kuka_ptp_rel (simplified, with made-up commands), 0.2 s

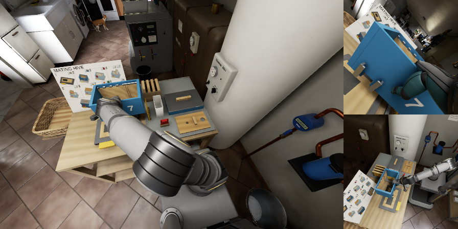R joints -99 28 -60 104 -21 30 66, 451 313 204, 18 0 -98, 98 0 18, 8, tips 13 23 104, 18 44 105, 4 44 106. Torso joints 533. Base. Camera 10 143 695, 56 -14 -82, -24 -97 0

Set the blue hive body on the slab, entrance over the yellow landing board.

PTP_REL {A1 -1.93, A2 5.13, A3 1.56, A4 -2.34, A5 1.45, A6 1.12, A7 4.53}
GRIP(0.0)
